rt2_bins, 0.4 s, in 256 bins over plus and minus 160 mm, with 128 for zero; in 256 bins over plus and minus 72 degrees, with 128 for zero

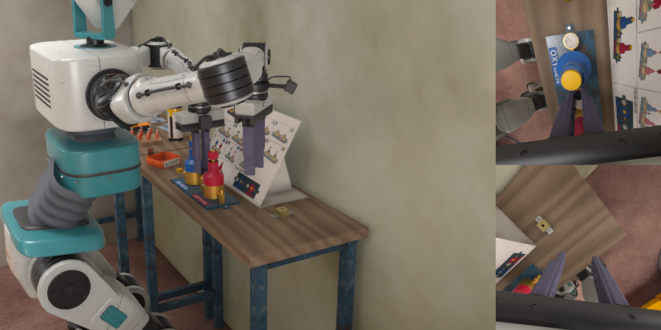R 341 -292 164, 0 1 -100, -78 -63 0, 48. L 347 11 69, 0 0 -100, 100 -1 0, 12. Base. Camera -354 -1477 629, 47 82 -32, 87 -50 0

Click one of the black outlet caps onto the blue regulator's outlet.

0 128 128 128 128 128 128 160 128 129 119 128 128 128 255 128 128 128
